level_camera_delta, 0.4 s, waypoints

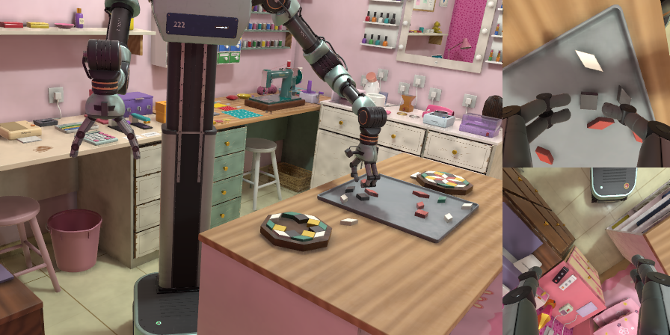R -327 387 1137, 0 100 0, 97 0 23, 126, tips 0 -75 146, 12 74 147, -12 74 147. L 420 567 1530, 0 100 0, -35 0 94, 40, tips 0 29 130, 12 -28 131, -12 -28 131. Base. Camera 629, 3 33 94, 100 -8 0

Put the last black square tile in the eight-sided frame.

R500500500500500500500t500500500i500500500m500500500 L518500513500502500501t500500500i500499500m500499500 B500500500
